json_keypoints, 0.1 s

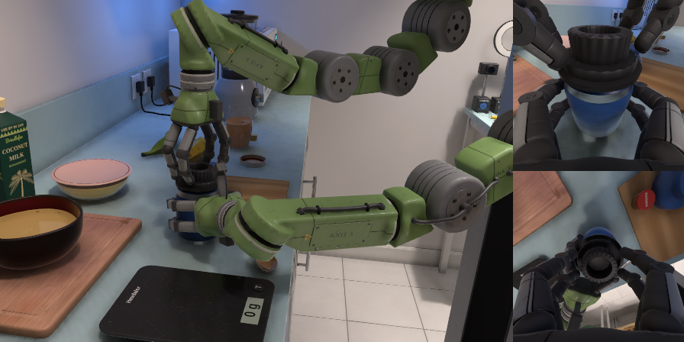R 652 0 129, 0 0 -100, -76 -65 0, 60, tips 19 -38 147, 18 38 147, -18 38 146, -18 -38 146. L 650 2 51, 25 -93 -28, -97 -26 -1, 76, tips 19 46 147, 18 -46 146, -18 -47 147, -18 48 147. Base. Camera 745 843 437, -22 -91 -34, -97 22 4
{"right": {"points": [652.2, 0.7, 249.2, 682.5, 26.4, 129.1, 621.3, -25.6, 129.3], "thumb": [18.5, -37.9, 146.8], "index": [18.4, 38.4, 146.6], "middle": [-18.4, 38.1, 146.3], "ring": [-18.4, -38.5, 146.4]}, "left": {"points": [619.5, 112.9, 84.6, 603.7, -10.8, 51.1, 696.0, 14.2, 51.6], "thumb": [18.8, 45.9, 146.5], "index": [18.4, -45.8, 146.4], "middle": [-18.4, -47.2, 146.6], "ring": [-18.4, 47.5, 146.6]}, "base": [0.0, 0.0, 0.000]}

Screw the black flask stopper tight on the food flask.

{"right": {"points": [652.0, 0.7, 249.5, 674.2, 19.5, 129.4, 629.4, -18.5, 129.6], "thumb": [18.5, -25.9, 146.8], "index": [18.4, 26.4, 146.5], "middle": [-18.4, 26.1, 146.3], "ring": [-18.4, -26.5, 146.4]}, "left": {"points": [619.0, 113.0, 84.5, 610.5, -8.8, 51.1, 688.3, 12.3, 51.7], "thumb": [18.6, 15.4, 141.5], "index": [18.4, 2.3, 132.5], "middle": [-18.4, 0.9, 133.6], "ring": [-18.4, -1.2, 133.7]}}
